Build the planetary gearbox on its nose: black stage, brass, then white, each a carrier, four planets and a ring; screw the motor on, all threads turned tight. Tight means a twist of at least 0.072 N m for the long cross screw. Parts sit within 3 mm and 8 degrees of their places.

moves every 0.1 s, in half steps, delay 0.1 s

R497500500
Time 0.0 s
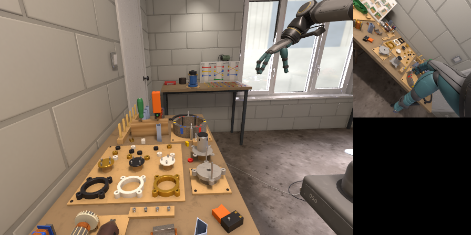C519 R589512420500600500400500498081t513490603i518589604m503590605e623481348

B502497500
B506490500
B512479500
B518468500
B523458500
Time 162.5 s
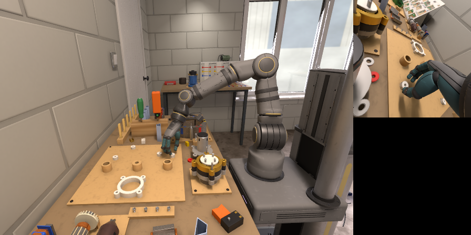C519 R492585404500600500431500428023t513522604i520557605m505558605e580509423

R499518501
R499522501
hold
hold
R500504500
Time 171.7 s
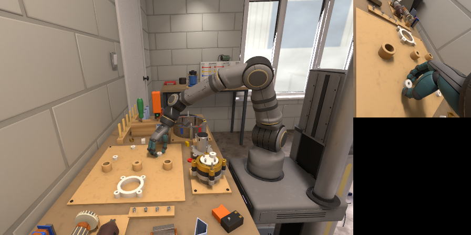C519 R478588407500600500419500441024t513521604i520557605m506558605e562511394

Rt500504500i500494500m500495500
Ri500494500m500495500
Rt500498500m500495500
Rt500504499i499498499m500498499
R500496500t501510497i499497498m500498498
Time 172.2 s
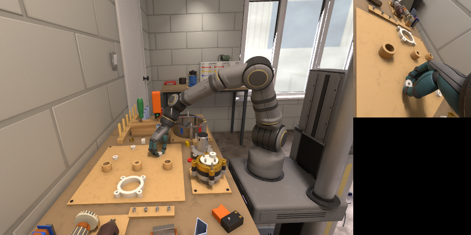C519 R478589407500600500419500441015t513524604i520550606m506551606e562511394

R501480499t502516496i499496498m499496498
R504462496t502514496i499495498m499495498
R519446482i499493498
R537440469501502499500t501512497m500493497
R560444450500504497500
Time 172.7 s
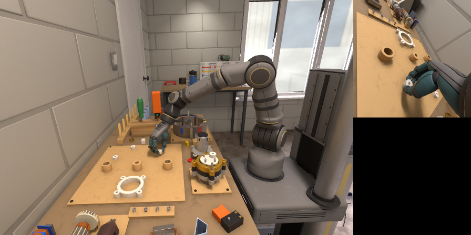C519 R479584406500600500419500441012t513526604i520551605m505551605e566509396

R573450435
R582450424
R590444417499502501500
R597438413500504503500
R601436412500506503500
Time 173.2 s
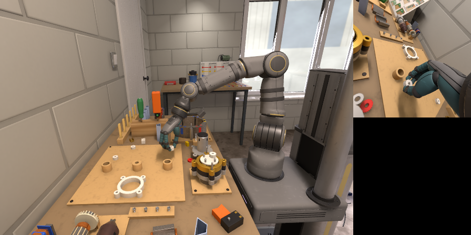C519 R491576395502600500419501442012t513526604i520550605m505551605e587507419

R603440411501506501500
R600442410
R594448416501504499500
R587454423
R573462435499504499500
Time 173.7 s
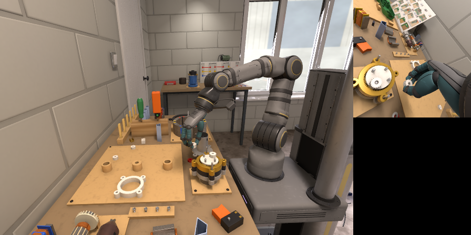C519 R512563376499600500417500445012t513526604i520550605m505551605e604511425

R562472446
R546490458
R535512467
R522528480
R512536489
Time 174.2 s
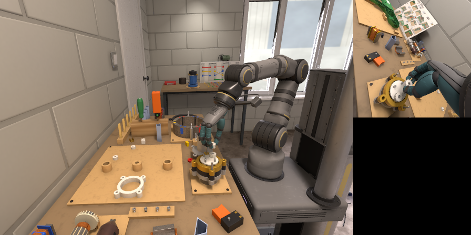C519 R524558366500600500416500446012t513526604i520550605m505551605e610514425

R504532496
hold
hold
hold
hold
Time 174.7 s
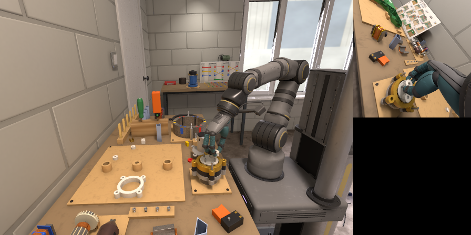C519 R526563364500600500416500446012t513526604i520550605m505551605e611514426

R497506503
R496514501
R496520501
R496522501
R497522503
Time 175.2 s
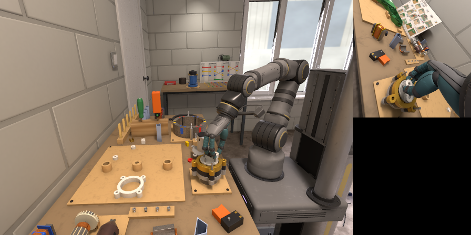C519 R526565364500600500416500446012t513526604i520550605m505551605e610514425

R497522503
R499518501
hold
hold
hold
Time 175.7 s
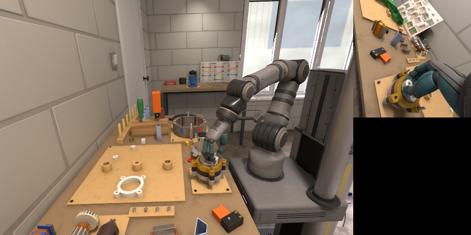C519 R525569364500600500416500446012t513526604i520550605m505551605e610514425

hold
Rt500510497i499495498m500496498
R499502501t500503499i500498499m500499499
Rt500499500i500501500m500501500
Rt500499500i500501500m500501500
Rt501498500i500502500m500502500
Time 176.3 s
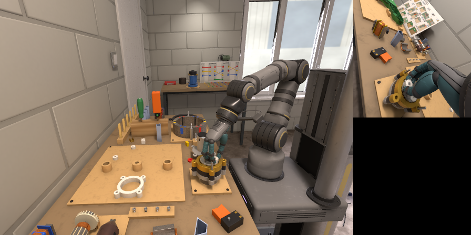C519 R525569365500600500416500446014t512524604i521551605m505552605e610514425

R497496500t500498500i500503500m500502500
R497482500t500494500i500507500m500506500
R496466501t500495500i500507500m500506500
R488456508t500498500i499505500
R478454518
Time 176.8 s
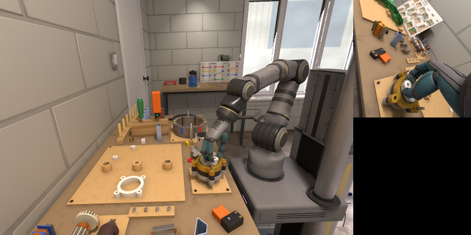C519 R525568364500600500416500446023t512520604i521556605m505556605e610514425

R462470530
R449486539
R431502553
R414512563500498500500
R398520575
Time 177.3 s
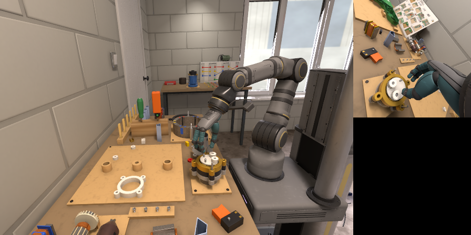C519 R518562370500600500416500446027t513519604i520559605m505559605e607512424

R388522585501496501500
R382524590
R380524592501498501500
R380526592500498500500
R380526592
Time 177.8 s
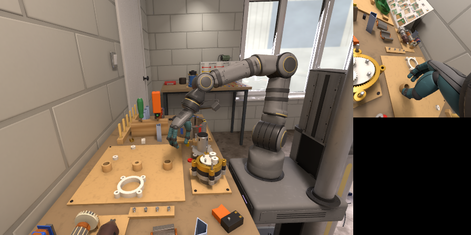C519 R498566385501600499417500444027t513519604i520559605m505559605e593508420

R380524594501498501500
R379520593504498504500
R376516593
R376520590503496506500
R380526589
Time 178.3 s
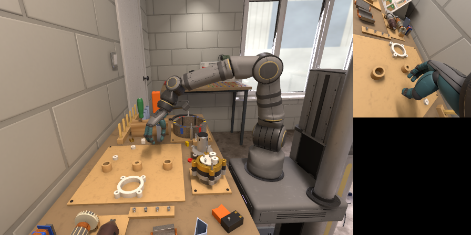C519 R475570402502600500418501443027t513519604i520559605m505559605e568508398

R386530586499496501500
R398528578499496501500
R412528567
R431536553499498501500
R450544541
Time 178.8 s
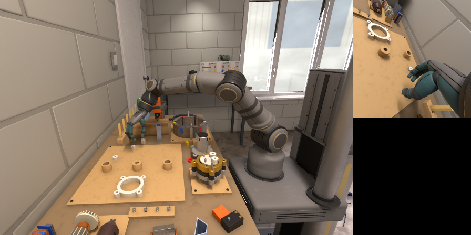C519 R454575417501600501419501441027t513519604i520559605m505559605e541523398

R468548527
R482544513
R493532507
hold
hold
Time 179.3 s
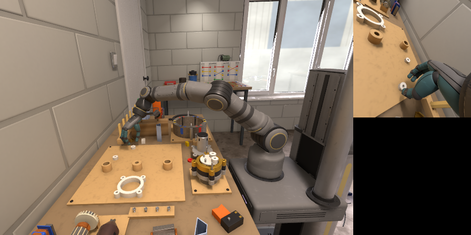C519 R447583423500600500419500441027t513519604i520559605m505559605e534530402

hold
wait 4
R501498499
hold
hold
hold
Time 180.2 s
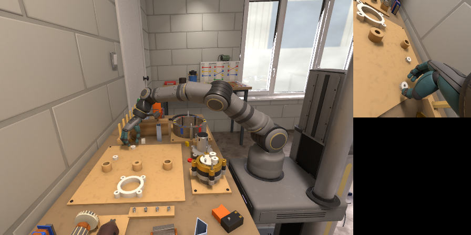C519 R447584422500600500419500441027t513519604i520559605m505559605e534530402

R500508503t500501500
R501516504t500505499i500498499m500498499
R501524504t500501500i500498500m500498500e493510495
R500526503t500504500i500498500m500498500
R499520501t501508498i500496499m500496499
Rt500499500i501500500m500500501
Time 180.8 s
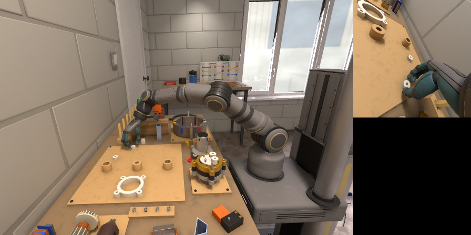C519 R447587423500600500419500441023t513522604i520558605m505558605e534531402

Ri500501500m500501500
Ri500502501
Rm500501500
hold
Rt500502500i500497500m500498500
Rt500505500i500494500m500495500
R500500500
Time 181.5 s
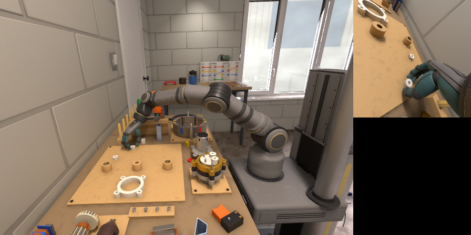C519 R447588423500600500419500441023t512522604i520557606m505557605e533532401

Rt500504500i500494500m500495500
Rt500499500i500494500m500495500
Rt501500500i500498500m500499500
Rt501506499i499498499m500499499
Rt501513497i499497498m500498498
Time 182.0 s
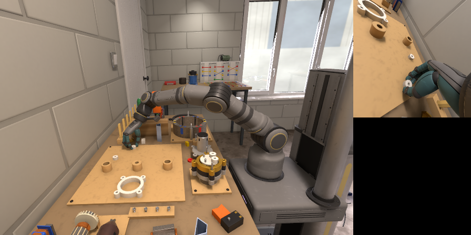C519 R447588423500600500419500441015t512523605i520550606m506551606e533532401

R501498501t501515495i499494497m500495497
R503482500t501513496
R507464496t501513496i499492498m499493498
R522450485500498500500
R539446472
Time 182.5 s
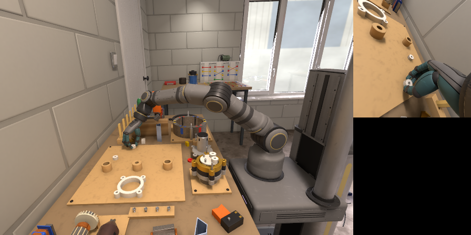C519 R448587423500600500419500441012t513527604i521551605m506552605e534531401

R563450453
R583454440500498500500
R599456427
R609456421499496499500e625420477
R615456415e640424498
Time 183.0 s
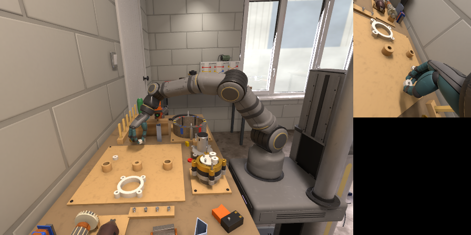C519 R459577414499600500420500440012t513526604i521551606m505551605e547519396

R618458415500496497500
R619460414500496497500
R618464415499496496500
R617462414497494497500
R612460415
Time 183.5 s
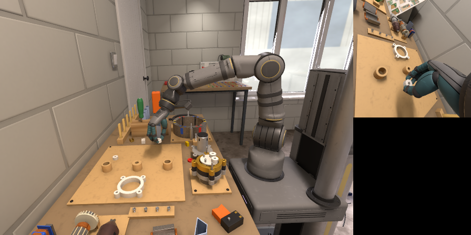C519 R482569398500600501421501439012t513526604i521551606m505551605e576506405

R614454417500496503500
R612452418
R605456425501498501500
R595462431
R580470442501496499500
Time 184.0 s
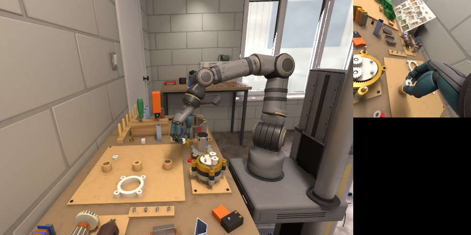C519 R504561382500600500423500437012t513526604i521551606m505551605e596510425

R567480452
R552500462
R539520472499498499500
R525532483
R512538492
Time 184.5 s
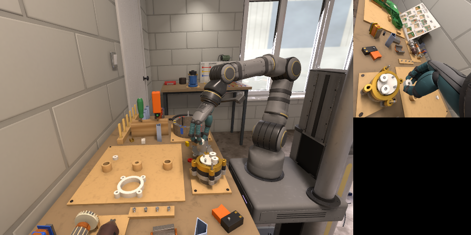C519 R517558372500600501424500435012t513526604i521551606m505551605e604512428

R504528496
R500518500
hold
hold
hold
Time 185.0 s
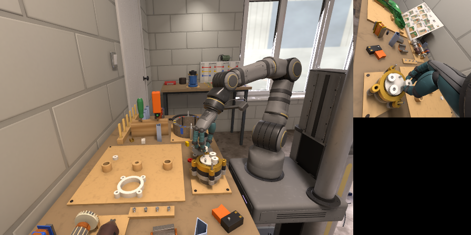C519 R518563371500600500424500435012t513526604i521551606m505551605e605513428

hold
Ri498492497
hold
hold
R496500501
hold
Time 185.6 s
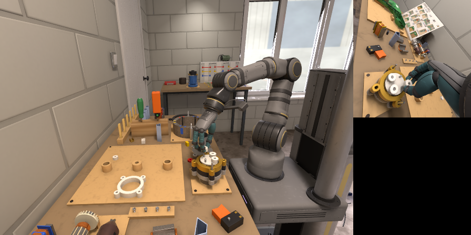C519 R518563371500600500424500435012t512526604i520550605m505551605e605513428

hold
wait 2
R501506501
R501512501
R501518501
R499520501
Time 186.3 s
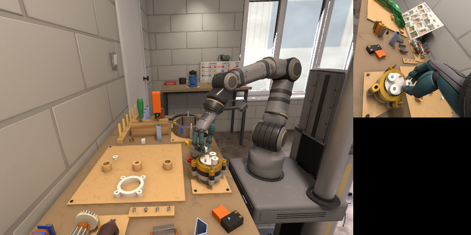C519 R518564371500600500424500435012t512526604i520550605m505551605e605513428

R499522501
R499524501
R499518501
hold
hold
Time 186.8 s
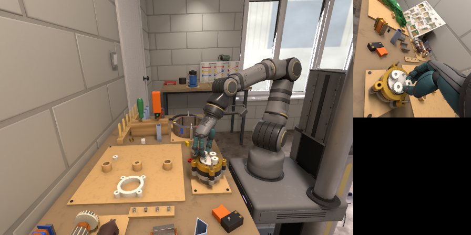C519 R518568371500600500424500435012t512526604i520550605m505551605e605513428

R499502501
hold
hold
Rt501507498i499496499m500497499
R497502500t501500500i500499500m500499500
Rt500499500i500501500m500501500
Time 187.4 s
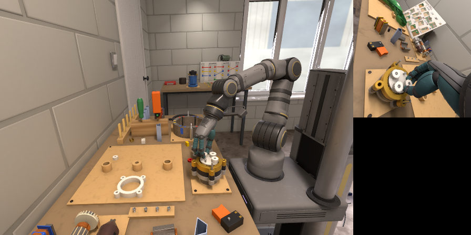C519 R518569371500600500424500435013t512526604i520551606m505551605e604513428

Rt500499500i500502500m500502500
Rt500499500i500502500m500503500
R499498501t500498500i500503500m500503500
R499482501t500494500i500507500m500506500
R497466503t500495500
R487454507t500497500
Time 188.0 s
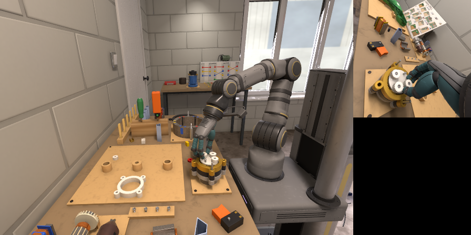C519 R518569371500600500424500435021t513522604i520555606m505556605e604513428

R471454510
R454470518500502500500
R437490523
R415506532
R395516540500502500500
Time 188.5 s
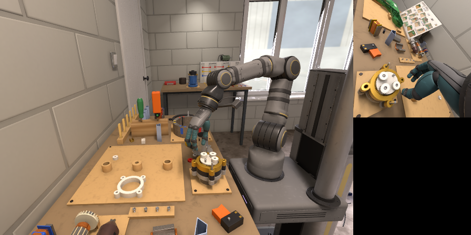C519 R513562373500600500424500435028t512519604i520559606m505559605e601511426

R376522546500504500500
R365526551
R359528554501504501500
R356526557501504501500
R355524555501504504500
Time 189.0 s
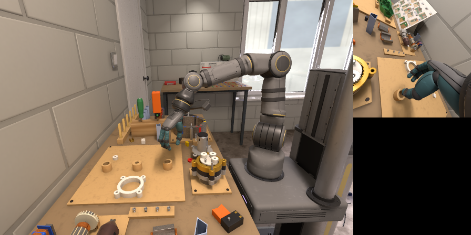C519 R491566381502600499423501437028t512519604i520559606m505559605e584506414

R352522555501504504500
R352524555
R354528554500504503500
R356532554
R363532553499504501500
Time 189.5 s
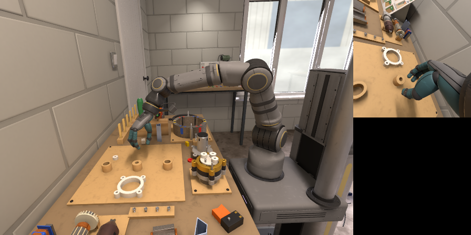C519 R466570390501600501421501439028t512519604i520559606m505559605e556514390

R376530549
R392530543
R415536535
R435546527
R458548517499502501500
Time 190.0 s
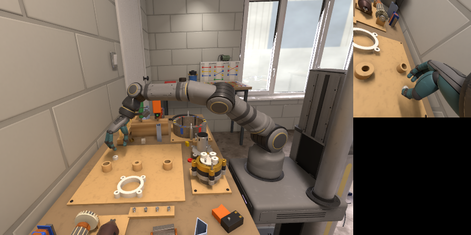C519 R440576400501600501420501440028t512519604i520559606m505559605e533532396

R477546510
R491532505499502501500
hold
hold
hold
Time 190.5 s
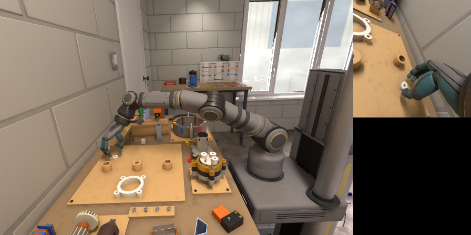C519 R434584402500600500420501440028t512519604i520559606m505559605e529539399

hold
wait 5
R501506501t500502500i500498500m500499500
R501514501
R500522500
R500524500
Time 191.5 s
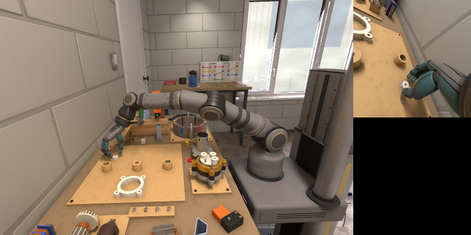C519 R434585402500600500420500441025t513520604i520558606m505559605e529539399

R500520500
hold
hold
hold
hold
Rt500503500i500495500m501497500
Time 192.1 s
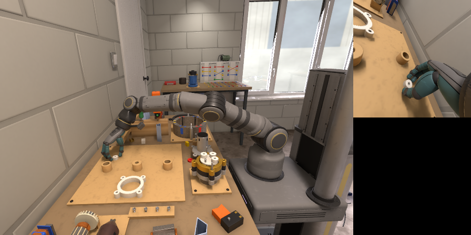C519 R434588402500600500420500441025t513521604i520558606m505558605e529539398

R500500503t500505500i500493500m501495500
Ri500493500m500495500
Rt500504500i500493500m500494500
R500500500t500501500i500496500m500494500
Ri499497499m500499500
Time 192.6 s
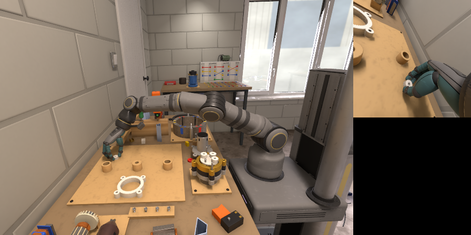C519 R434588402500600500420500441015t513524605i521550606m506553606e529539399

Rt501507498i499496498m500498498
R500498500t501513496i498494497m499496497
R503480500t502516495i499493497m499494497
R509462498e507490493
R526448490500498500500t501514496
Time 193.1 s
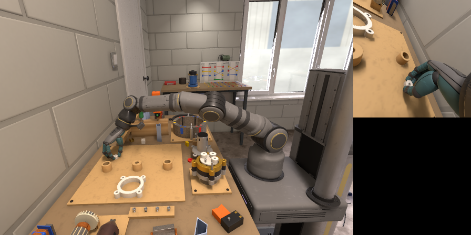C519 R434587402500600500420500441011t513526604i520548605m505552605e529539398

R548446478t501513496i498494498
R575448466500496500500m500493497
R599454457500494500500
R618456448500492500500
R630458443500492500500e626404471
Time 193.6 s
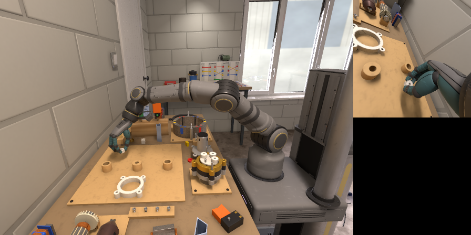C519 R446578397500600500421500439011t513526604i520548605m505552605e537528393

R637458439500492497500
R638458437500492497500
R640458439500492497500
R640458439499490499500
R640462439500490497500
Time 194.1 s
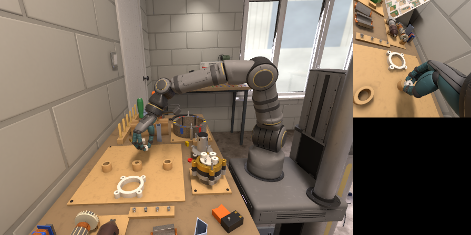C519 R472569385499600501424500435011t513526604i520548605m505552605e563511392

R637462439499490499500
R634460439499490499500
R631454441500492500500
R625454444500492500500t500513496
R615458451501494501500
